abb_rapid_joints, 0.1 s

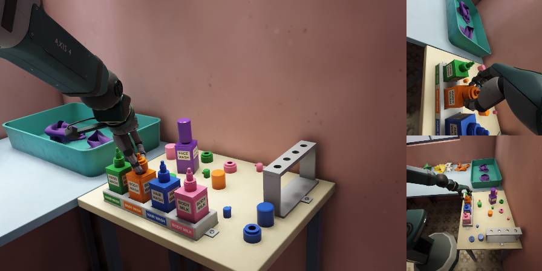R joints -27 5 119 17 -21, 508 232 916, 17 -16 -97, 72 70 1, 31, tips 14 23 124, 24 69 125, 6 69 125. Torso joints 469. Base. Camera 7 -395 1269, 71 61 -35, 63 -78 -7
MoveAbsJ [-27.2,5.3,118.5,16.7,-21.3], vmax, fine, tool0;
g_MoveTo 30.9;
Set_thumb [14.3,23.2,124.4];
Set_index [24.0,69.1,125.4];
Set_middle [5.9,69.3,125.3];
Set_torso [469.3];
Set_base [0.0,0.0,0.0];

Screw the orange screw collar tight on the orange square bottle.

MoveAbsJ [-25.3,5.9,117.3,19.7,3.7], vmax, fine, tool0;
g_MoveTo 15.1;
Set_thumb [16.1,36.6,121.6];
Set_index [23.3,63.4,124.5];
Set_middle [5.9,63.8,123.7];
Set_base [0.1,0.0,0.0];
